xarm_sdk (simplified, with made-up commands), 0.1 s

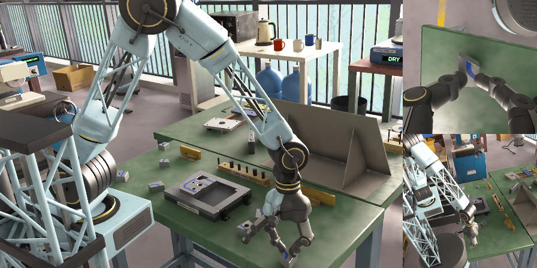R 306 -462 55, -1 0 -100, 1 100 0, 9, tips 0 -16 176, 30 111 168, 0 17 178, -30 111 168. Camera -524 -843 767, 74 56 -38, 57 -82 -9
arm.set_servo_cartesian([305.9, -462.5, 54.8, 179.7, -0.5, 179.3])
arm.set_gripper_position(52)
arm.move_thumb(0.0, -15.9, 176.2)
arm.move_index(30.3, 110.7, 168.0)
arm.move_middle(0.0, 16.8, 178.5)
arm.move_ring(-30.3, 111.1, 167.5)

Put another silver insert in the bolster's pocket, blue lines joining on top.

arm.set_servo_cartesian([316.4, -444.0, 87.6, 179.6, 0.0, 182.8])
arm.set_gripper_position(0)
arm.move_thumb(0.0, 8.2, 163.7)
arm.move_index(30.3, 102.7, 173.0)
arm.move_middle(0.0, -20.1, 158.8)
arm.move_ring(-30.3, 103.1, 172.5)
